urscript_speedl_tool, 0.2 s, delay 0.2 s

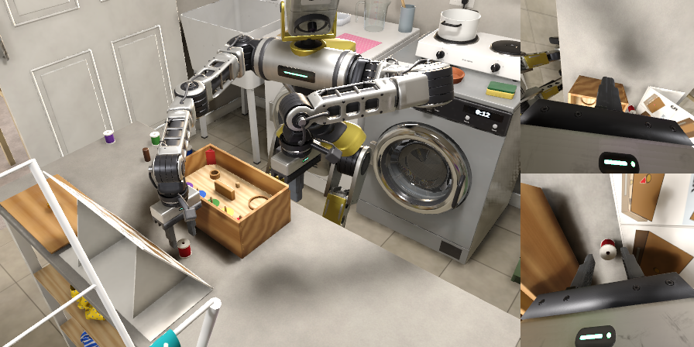R -230 790 818, 0 100 0, -70 0 -72, 48. L 50 650 793, 0 100 0, -69 0 -72, 0. Base. Camera 852, -3 59 80, 100 5 0

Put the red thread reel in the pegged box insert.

speedl(in_tool([0.000, 0.001, 0.055, 0.00, 0.01, -0.04]), a=5) # right
rq_move(161) # right
speedl(in_tool([0.000, 0.000, 0.000, 0.00, 0.00, 0.00]), a=5) # left
rq_move(255) # left
set_base([0.000, 0.000, 0.00])
